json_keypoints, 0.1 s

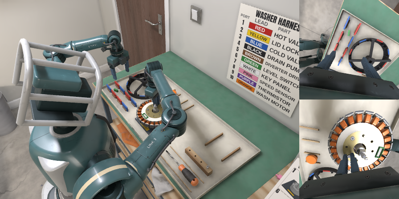R 453 146 97, 0 1 -100, -92 -39 -1, 9. L 404 409 154, -1 -1 -100, 97 25 -1, 80. Base. Camera 18 -561 878, 36 65 -67, 83 -55 -7
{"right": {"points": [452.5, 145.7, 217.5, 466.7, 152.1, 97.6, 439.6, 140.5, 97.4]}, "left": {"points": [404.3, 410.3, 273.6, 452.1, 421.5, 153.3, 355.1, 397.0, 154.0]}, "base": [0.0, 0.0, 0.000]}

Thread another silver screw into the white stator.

{"right": {"points": [453.3, 145.9, 217.5, 464.1, 145.3, 97.5, 444.1, 147.0, 97.4]}, "left": {"points": [404.3, 410.2, 273.7, 452.1, 421.5, 153.3, 355.1, 396.9, 154.1]}, "base": [0.1, -0.1, 0.000]}
